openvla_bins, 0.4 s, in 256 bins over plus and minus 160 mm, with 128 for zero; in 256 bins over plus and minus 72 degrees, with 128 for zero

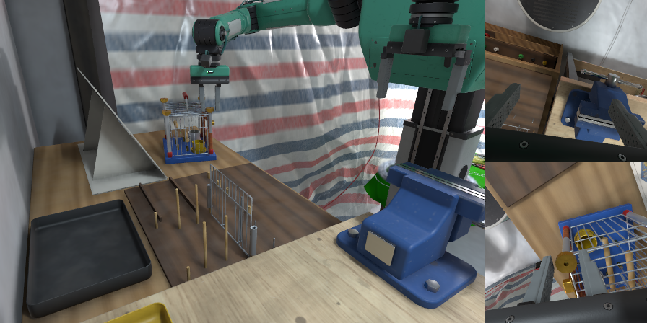R -99 -166 946, -2 92 39, -98 5 -18, 32. L 310 -118 567, -2 92 39, 59 32 -74, 110. Base. Camera 387, 2 -92 -39

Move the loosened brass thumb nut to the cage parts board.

128 128 128 126 210 162 74 128 128 128 128 128 128 255 128 128 128
